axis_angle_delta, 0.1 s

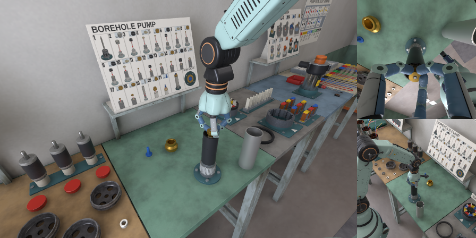R 385 -24 989, 0 0 -100, -98 -20 0, 12, tips 0 -15 132, 11 2 131, 1 16 128. Base. Camera 75 308 1336, 70 -46 -55, -57 -82 -3

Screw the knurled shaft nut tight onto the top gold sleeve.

position: -0.1 0.6 0.2; rotation: 0.01 -0.02 -1.00 2.3; gripper: 0.0; thumb: 0.0 1.4 -0.8; index: -1.6 -0.5 -1.3; middle: 0.3 -1.8 -0.9
base: 0.0 0.0 0.0
